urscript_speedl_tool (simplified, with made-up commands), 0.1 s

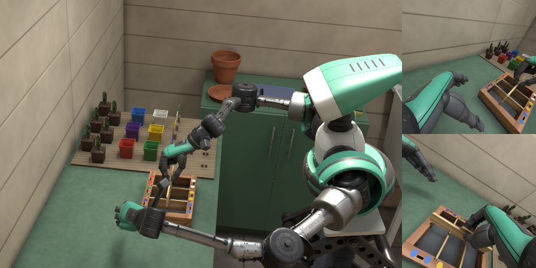R -25 989 1331, -10 98 -15, -99 -9 5, 1, tips 15 38 124, 23 53 126, 6 53 125, -10 43 56, -22 42 51. L -92 981 1133, 28 72 64, 91 0 -40, 96, tips 15 12 123, 21 -106 124, 4 -106 125, -13 -107 122, -28 -104 102. Base. Camera 1964, 4 52 85, 100 -7 0

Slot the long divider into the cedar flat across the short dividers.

right: speedl(in_tool([0.002, 0.003, 0.016, 0.00, -0.14, -0.01]), a=5)
right: rq_move(255)
right: set_thumb([0.000, 0.000, 0.000])
right: set_index([0.000, 0.000, 0.000])
right: set_middle([0.000, 0.000, 0.000])
right: set_ring([0.000, 0.000, 0.000])
right: set_little([0.000, 0.000, 0.000])
left: speedl(in_tool([0.000, 0.000, 0.000, 0.00, 0.00, 0.00]), a=5)
left: rq_move(0)
left: set_thumb([0.000, 0.000, 0.000])
left: set_index([0.000, 0.000, 0.000])
left: set_middle([0.000, 0.000, 0.000])
left: set_ring([0.000, 0.000, 0.000])
left: set_little([0.000, 0.000, 0.000])
set_base([0.000, 0.000, 0.00])
